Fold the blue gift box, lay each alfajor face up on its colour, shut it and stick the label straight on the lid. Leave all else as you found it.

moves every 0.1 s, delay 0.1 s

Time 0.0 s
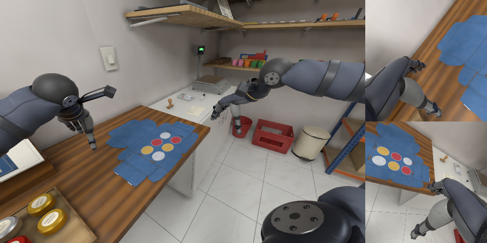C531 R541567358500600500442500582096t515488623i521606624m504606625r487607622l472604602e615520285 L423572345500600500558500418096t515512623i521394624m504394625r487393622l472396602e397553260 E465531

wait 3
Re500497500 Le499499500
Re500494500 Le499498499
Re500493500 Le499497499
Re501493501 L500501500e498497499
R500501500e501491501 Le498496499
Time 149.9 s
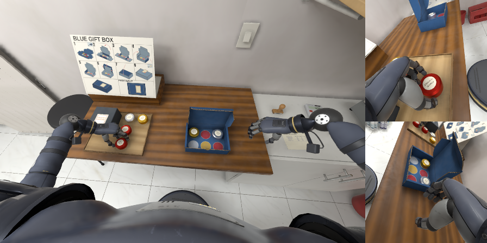C557 R586637317500600500409500542052t515513625i521580626m504581626r487581622l472583609e634580236 L421663325521596479410510457037t515489625i515418625m506457574r490460566l479460559e392612250 E507557

Lt500494499i501506499m500500497r500500498l500500498
Lt501490499i502510499r500500497
Lm500500497r500500497l501500497
Lt501487499i501512499m500500497r500500497
Lm500500497r500500497l501499498
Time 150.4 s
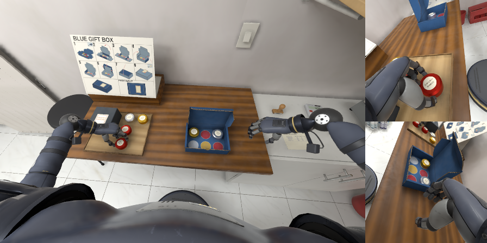C557 R586637317500600500409500542052t515513625i521580626m504581626r487581622l472583609e634580236 L421663325521596479410510457034t515487624i516420625m506457571r490460563l479460556e392612250 E507557

Lm500500497r500500497l500500498
Lm500500497r500500497l500500498
L500497500
L500492499m500500497r500499497l500499498
L503484500
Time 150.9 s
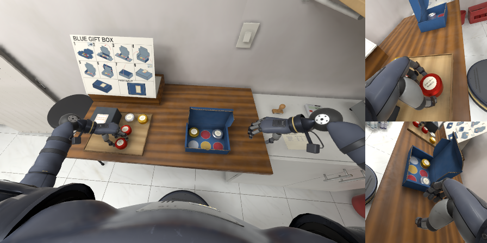C557 R586637317500600500409500542052t515513625i521580626m504581626r487581622l472583609e634580236 L421662325521596479410510457034t515487625i515420625m506457566r490460559l479460553e392612250 E507557

L509474501
L519470504m500499498r499499499l500499499
L533472508
L546480512
L555490516t502487499r500499499
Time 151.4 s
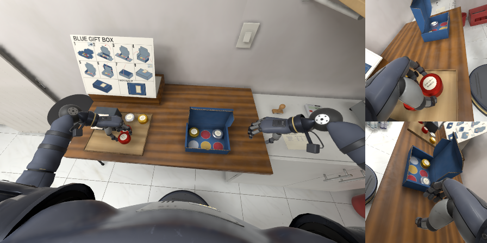C557 R586637317500600500409500542052t515513625i521580626m504581626r487581622l472583609e635580236 L432649328521596480410510457034t515487625i515421625m506456563r490458557l478458551e391611252 E507557

L558496515500499499500
L559499508500498499500e527517513
L558501496500496500500e527518501
L557501482501494500500e524517488
L555500472501492500500e522516479
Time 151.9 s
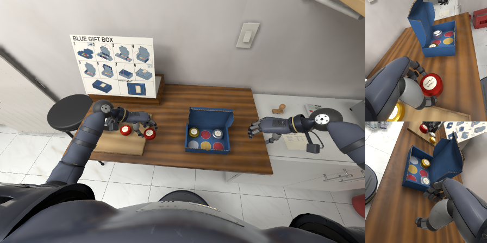C557 R586637317500600500409500542052t515513625i521580626m504581626r487581622l472583609e634580236 L464647330521596480412510453034t516487625i515420625m506455563r490458556l478458551e404619259 E507557

L555500469500492499500e524515476
L556500472500493499500e529515480
L559500478500494500500e536515488
L561500486500495500500e541515496
L563500493500496500500
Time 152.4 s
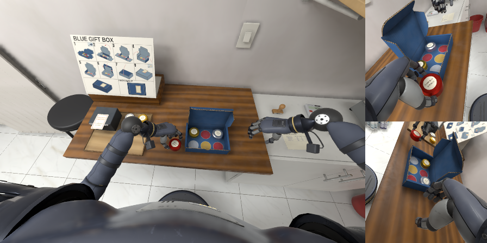C557 R586637317500600500409500542052t515513625i521580626m504581626r487581622l472583609e634580236 L495648317524596483419510442034t516487625i515420625m506455563r490458556l478458551e419627250 E507557

L564500498500497500500e535506518
L564501502e521499534
L561502506501499499500e516495544
L557504509e518492545
L548504509t500488499m500499500r500499500e519490540
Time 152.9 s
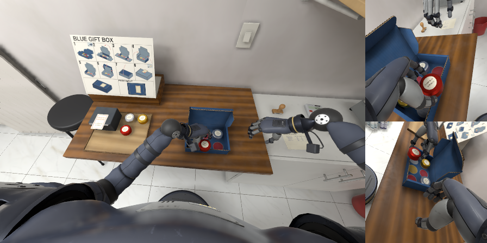C557 R586637317500600500409500542052t515513625i521580626m504581626r487581622l472583609e634580236 L529648317525596484421510439034t516487625i515420625m506455563r490458556l478458551e436629263 E507557

L534503508e514490531
L520501505e508493520
L507501502e503497509
L500500500500500500500
hold
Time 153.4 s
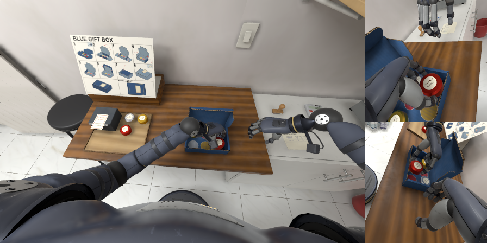C557 R586637317500600500409500542052t515513625i521580626m504581626r487581622l472583609e634580236 L543650320525596484421511439034t515487625i515420625m506455563r490457556l478458551e442625277 E507557

hold
hold
L503502504
L506505508
L507510509500499500500
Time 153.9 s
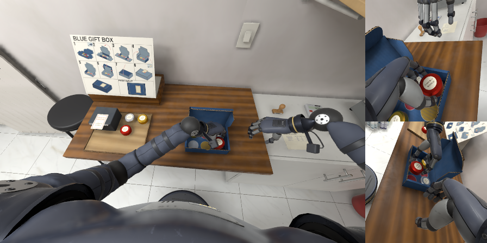C557 R586637317500600500409500542052t515513625i521580626m504581626r487581622l472583609e634580236 L543650321525596484421511439034t515487625i515420625m506455563r490457556l478458551e443625277 E507557

L508516507
L506521503
L504522500
L501519499
L500515499
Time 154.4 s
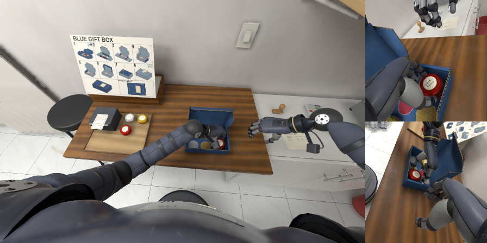C557 R586637317500600500409500542052t515513625i521580626m504581626r487581622l472583609e634580236 L547661323525596484422510439034t515487625i515420625m506455563r490457556l478458551e446626277 E507557

L500511499
L500507499t501491499i501509499
L500503500t500497500i500503500
Lt500501500i500499500
Lt500502500i500498500
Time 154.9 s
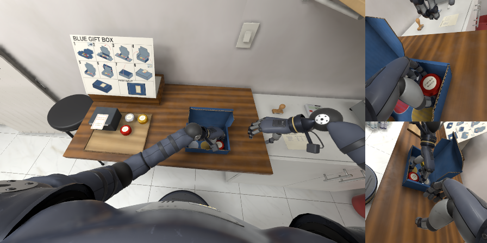C557 R586637317500600500409500542052t515513625i521580626m504581626r487581622l472583609e634580236 L547664323525596485422511439037t515489625i515418625m506455563r490457556l478458551e446626276 E507557

Lt500503500i500497500
Lt500503500i500497500
Lm500501502r500501501l500501501
Lm500501505r500500503l500502504
Lm500500506r500501504l500501503
Lm500500506l501501505
Lm500500505r500503504l501501504
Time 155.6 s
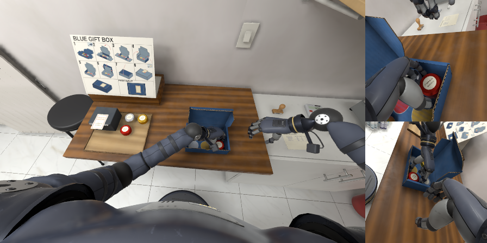C557 R586637317500600500409500542052t515513625i521580626m504581626r487581622l472583609e634580236 L547664323525596485422511438041t515492625i515416625m506455569r490458560l478460555e446626276 E507557

Lt500499500m500501505r500502504l501501504
Ll500500502
L500499500r500500502
L500495500r500500502l500500501
L499489499
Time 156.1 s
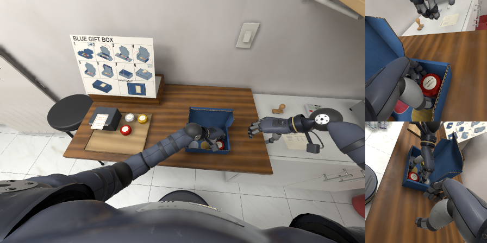C557 R586637317500600500409500542052t515513625i521580626m504581626r487581622l472583609e634580236 L547664323525596485422510438040t515491625i515416625m506456574r490460565l479461559e446626276 E507557

L493479497
L485472494t500504500i500496500
L471471489
L456476486
L443484486
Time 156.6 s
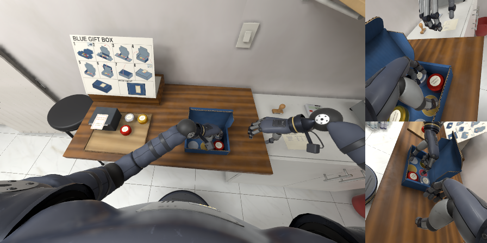C557 R586637317500600500409500542052t515513625i521580626m504581626r487581622l472583609e634580236 L534650319525596485422511438045t515494625i515412625m506456574r490460566l479461560e434626274 E507557

L435491488500500501500
L431496493500500503500
L431499499500500504500
L432500506500500506500
L434500512500500506500
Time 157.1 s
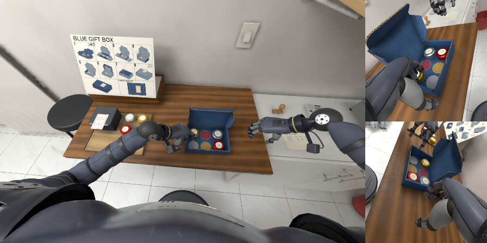C557 R586637317500600500409500542052t515513625i521580626m504581626r487581622l472583609e634580236 L502648316521597486422508438046t516495625i515412625m506456574r490460566l479461560e409620267 E507557

L438499522501500507500
L442499531501499507500
L445499538501499508500
L446499542501499508500
L446498544501499508500
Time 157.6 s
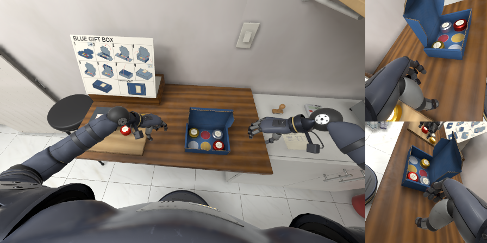C557 R586637317500600500409500542052t515513625i521580626m504581626r487581622l472583609e634580236 L469647332508599489422499437046t516495625i515412625m506456574r490460566l479461560e388603268 E507557

L446499543501499508500
L447499543502499508500
L448500542502499507500
L449505538502499506500
L454510531501499505500
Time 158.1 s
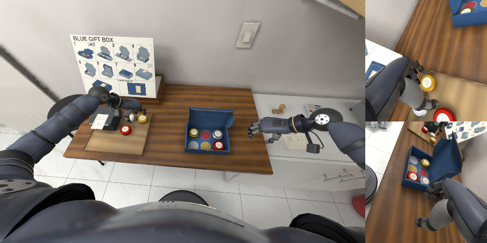C557 R586637317500600500409500542052t515513625i521580626m504581626r487581622l472583609e634580236 L440647355495599491424490436046t515495625i515412625m506456574r490460566l479461560e384595276 E507557

L465512521501499503500
L477511512
L489506505501500501500
L497501502
L500500500500500501500
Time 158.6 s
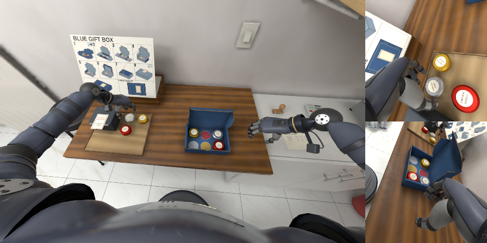C557 R586637317500600500409500542052t515513625i521580626m504581626r487581622l472583609e635580236 L426652363491599492425488435046t516495625i515412625m506456574r490460566l479461560e385594279 E507557

hold
L501501500
L500507500
L500513501
L500518500
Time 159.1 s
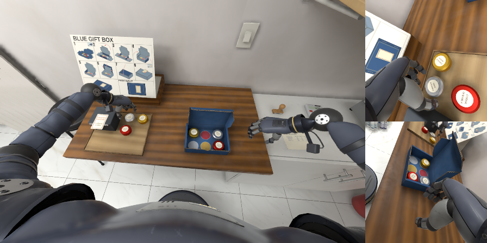C557 R586637317500600500409500542052t515513625i521580626m504581626r487581622l472583609e634580236 L426655364491599492425488435046t516495625i515412625m506456574r490460566l479461560e386595279 E507557

L500520500
L500517500
L500512500
L500506500
hold
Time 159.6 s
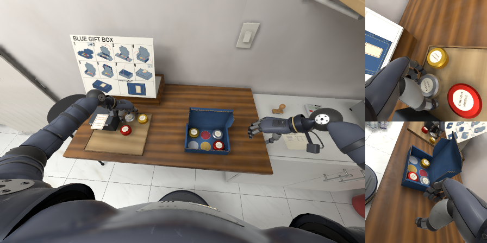C557 R586637317500600500409500542052t515513625i521580626m504581626r487581622l472583609e634580236 L426663364491599492425488435046t516495625i515412625m506456574r490460566l479461560e389598279 E507557

hold
Lt499497500i500504500
Lt499489500i500512500
hold
Lt500492500i500505500
Lt501500500l500500499
Lt501495499i501507499m500500498r500499498l500500498
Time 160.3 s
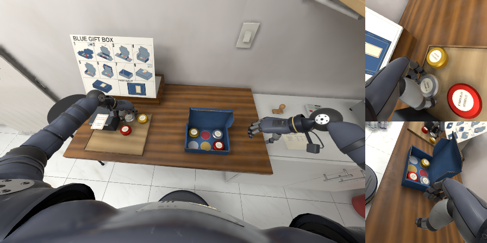C557 R586637317500600500409500542052t515513625i521580626m504581626r487581622l472583609e634580236 L426663364491599492425488435036t514489625i515419626m506456574r490460566l479461560e389598279 E507557

Lt501491499i501511499m500500497r500500497l501500497
Lm500500497r500500497
Lt500487499i501512499m500500497r500500497l501499497
Lm500500497r500500497
Li501512499m500500497r500500497l500500498
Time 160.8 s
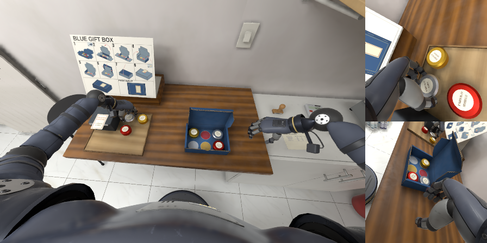C557 R586637317500600500409500542052t515513625i521580626m504581626r487581622l472583609e634580236 L426663364491599492425488435035t515489624i515421625m506456570r490460562l479460556e389598279 E507557

L500499500m500500497r500500497l500500498
L500494500
L501488499m500500497r500499498l500499498
L505478497
L512471494m500500497r499499498l500499498
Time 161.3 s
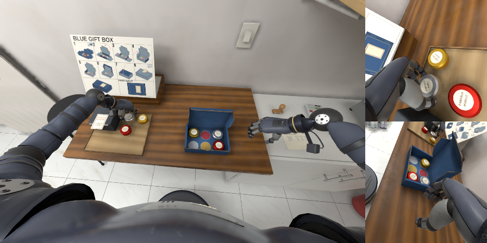C557 R586637317500600500409500542052t515513625i521580626m504581626r487581622l472583609e634580236 L426660364491599492425488435035t515489624i515421626m506456566r491460558l479460553e388597279 E507557

L523471487
L534476479
L543486471t501488499m500499499r500498499l500499500
L547493466
L549499462
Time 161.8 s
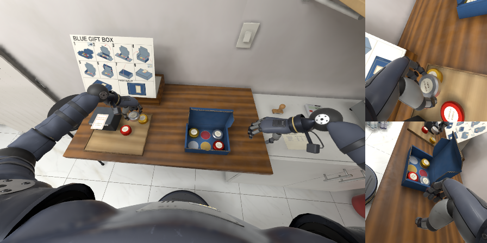C557 R586637317500600500409500542052t515513625i521580626m504581626r487581622l472583609e634580236 L443647353490599492425488435035t515489624i515421626m506456563r490458556l478458551e385595276 E507557

L549500461
L550501460
L550501461
L550501461
L550501462
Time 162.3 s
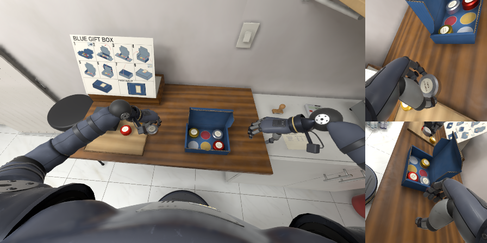C557 R586637317500600500409500542052t515513625i521580626m504581626r487581622l472583609e634580236 L467647334491599492425488435036t515489624i515421626m506455562r490457556l478458551e390603274 E507557

L552501467
L554501473
L557500482
L560501490
L557502499
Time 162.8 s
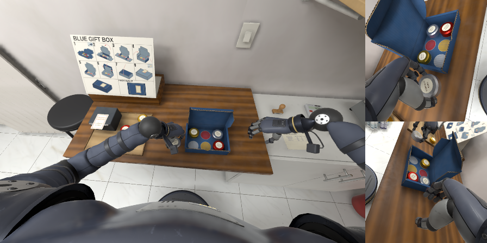C557 R586637317500600500409500542052t515513625i521580626m504581626r487581622l472583609e634580236 L496648318491599492425488435036t515489624i515421626m506455562r490457556l478458551e410617276 E507557

L551503506500501500500
L537504509
L523504508
L510502504
hold
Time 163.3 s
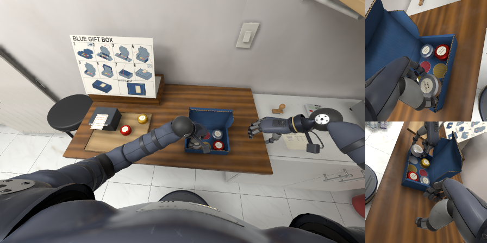C557 R586637317500600500409500542052t515513625i521580626m504581626r487581622l472583609e634580236 L519650320490599492425487435036t515489624i515421626m506455562r490457556l478458551e433622283 E507557

hold
hold
L498501505
L495503509
L493509510
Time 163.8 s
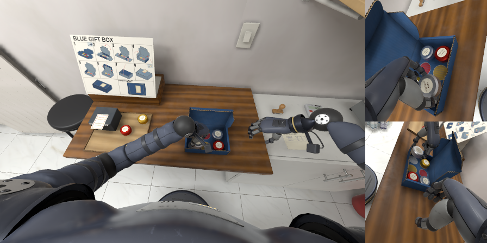C557 R586637317500600500409500542052t515513625i521580626m504581626r487581622l472583609e634580236 L520650321491599492425488435036t515489624i515421626m506455562r490457556l478458551e433621283 E507557

L493516509
L494521505
L496522501
L498520499
L498516499
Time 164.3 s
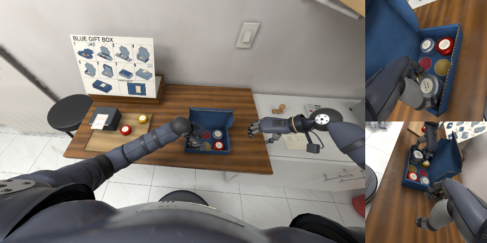C557 R586637317500600500409500542052t515513625i521580626m504581626r487581622l472583609e634580236 L517659324490599492425487435036t515489624i515421626m506455562r490457556l478458551e431622281 E507557

L499510499
L500506499t501491500i500509499
L500503500t500497500i500503500
L500501500t500501500i500499500
Lt500502500i501498500
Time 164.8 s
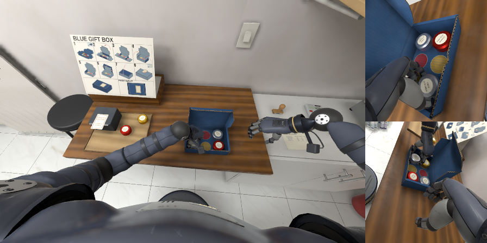C557 R586637317500600500409500542052t515513625i521580626m504581626r487581622l472583609e634580236 L517664324491599492425488435036t515489625i515420626m506455562r490457556l478458551e430623280 E507557

Lt500503500i500497500
Li500497500
Lt500501500i500497500m500500501r500500501l500500501
Lm500500502r500501501l500501501
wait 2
L500495500
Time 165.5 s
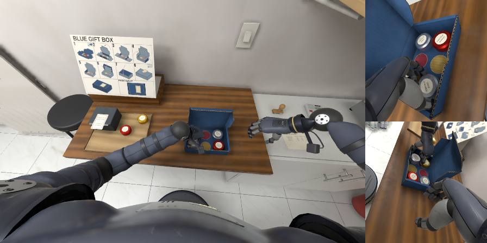C557 R586637317500600500409500542052t515513625i521580626m504581626r487581622l472583609e634580236 L517664324491599492425488435042t515492625i515415626m506455564r490458557l478459552e430623280 E507557

L500489499
L502478496
L500471492t500503500i500496500m500501504r500502502l501501502
L490469487502500500500m500500506r500501506l501502503
L475474484503499501500m500500506l501502503
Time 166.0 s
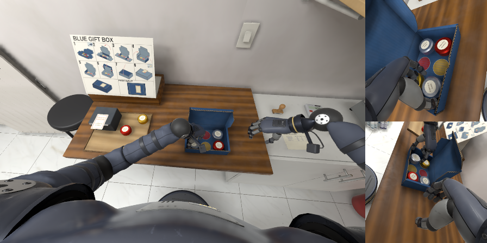C557 R586637317500600500409500542052t515513625i521580626m504581626r487581622l472583609e634580236 L517656322491599492425488435042t514492625i515414626m506456565r490459557l478459553e430622281 E507557

L456483489505500503500m500501505r500500504l501502503
L441492498508500504500m500501504
L434498508510500504500r500500502l500500502
L434500515512500505500r500500502
L435500519513500506500r500500502l500500501
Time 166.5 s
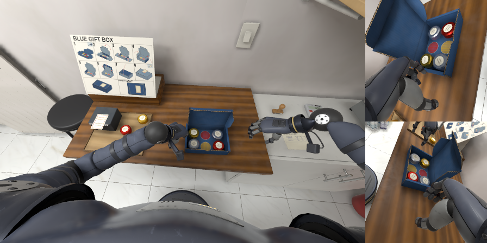C557 R586637317500600500409500542052t515513625i521580626m504581626r487581622l472583609e635580236 L489648321485599507425494434046t515495625i515412626m506457574r490460564l479462558e401613272 E507557

L436500520513501506500l500500501
L436499521514501506500
L436500522515500506500l500499501
L436501523515500506500
L437502522514500506500
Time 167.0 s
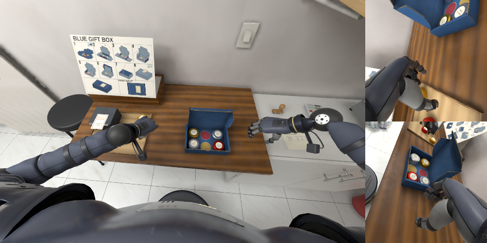C557 R586637317500600500409500542052t515513625i521580626m504581626r487581622l472583609e634580236 L453647333475591533425503434046t515495625i515412626m506457574r490460566l478461559e377592260 E507557

L441506519511500505500
L447510516509500504500
L460512511
L474511506502500501500
L487507503
